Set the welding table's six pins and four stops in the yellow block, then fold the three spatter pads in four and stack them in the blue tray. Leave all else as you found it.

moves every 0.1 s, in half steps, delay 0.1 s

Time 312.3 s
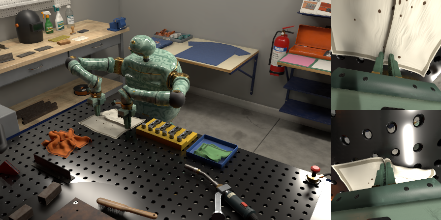C528 R397756714500600499556501583003e352693770 L447757678500600500556500583013e515698655

L500508500500500500493
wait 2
L500506500
hold
L501506502500500500495
hold
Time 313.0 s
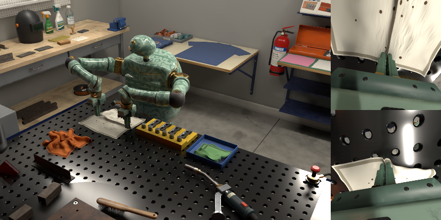C528 R398756714500600499556501583003e352693770 L447757678500600500556500583004e515698655

hold
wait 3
R498498501 L503500501
R498488501 L503490501
R499476503 L501476502
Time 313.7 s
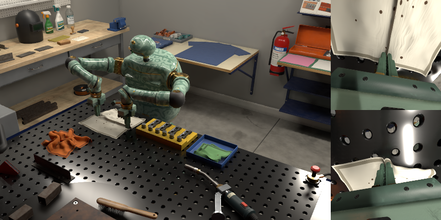C528 R397755714500600500556500583002e352693770 L447757678500600500556500583002e515698655

R499464503 L503462505501500502500
R500456504 L504456507
R503452505 L506454506
R504452507 L507452508
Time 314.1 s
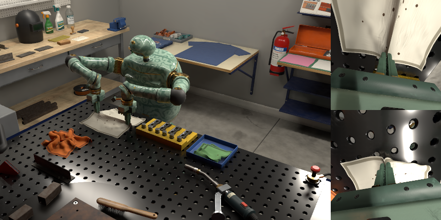C528 R397749714500600500556500583002e353689772 L448750679499600500556500583002e517694656

R505452509 L508452509
R507454512 L508454514
R510454513 L508454514
R508454514 L510454513
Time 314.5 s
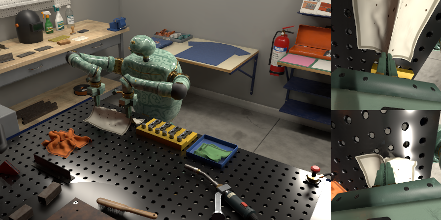C528 R398738716500600499556500583002e354683774 L449740681499600500556500583002e518686657

R508454514 L511454514
R511454514 L512454516
R511456514 L512454516
R512456516 L512456516
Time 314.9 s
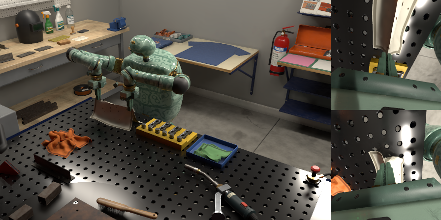C528 R400728719500600500556500583002e355678776 L451730684499600500556500583002e520679659

R513456518 L510458517
R511460519 L511460519
R510464517 L513464518
R510472513503502501500 L510472513
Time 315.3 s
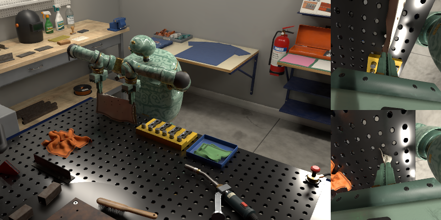C528 R403719722500600499555500583002e356674778 L454721687499600500556500583002e521673662

R507482508 L506480510
R503490505 L503490505
hold
hold
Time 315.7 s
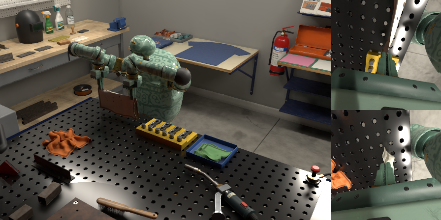C528 R404715724500600501556500583002e357671778 L455717689499600500556500583002e522670664

hold
hold
hold
hold
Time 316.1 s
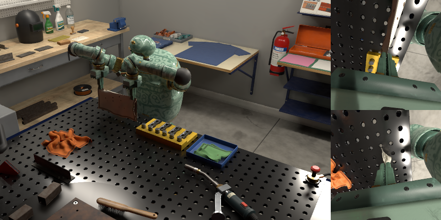C528 R404715724500600501556500583002e357671778 L455717689499600500556500583002e522670664

hold
hold
hold
hold
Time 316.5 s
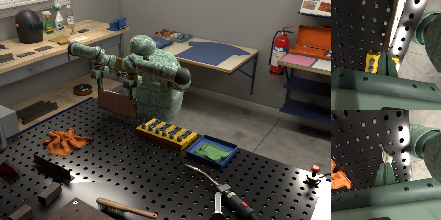C528 R404715724500600501556500583002e357671778 L455717689499600500556500583002e522670664

hold
hold
hold
hold
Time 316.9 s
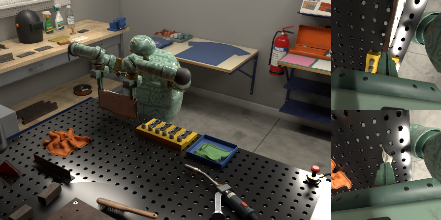C528 R404715724500600501556500583002e357671778 L455717689499600500556500583002e522670664

R500500500
R497500495498500501500 L497500495498500501500
R493500488495500503500 L493500488497500502500
R487500478493500504500 L486500480493500504500
